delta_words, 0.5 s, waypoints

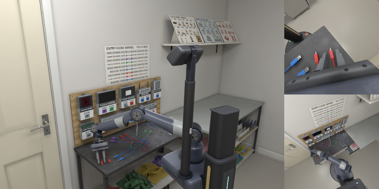R -277 803 1211, 20 82 -53, -93 -1 -37, 28. Base. Camera 820, 0 27 96, 100 0 0

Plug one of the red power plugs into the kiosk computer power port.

R right 0 close 28 B500500500
